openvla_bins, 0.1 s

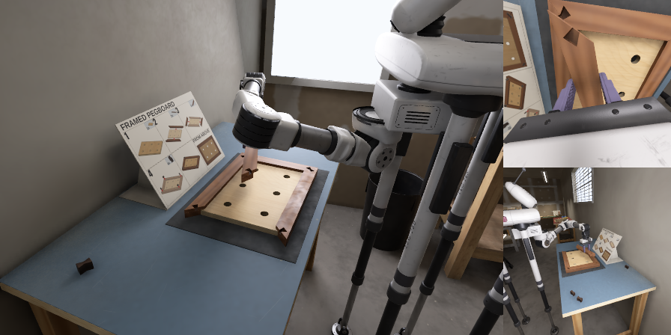R 2 -82 1144, -3 88 48, 100 5 -2, 44. Base. Camera 1407, 3 -88 -48

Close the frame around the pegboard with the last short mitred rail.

124 133 119 127 116 123 80 128 128 128
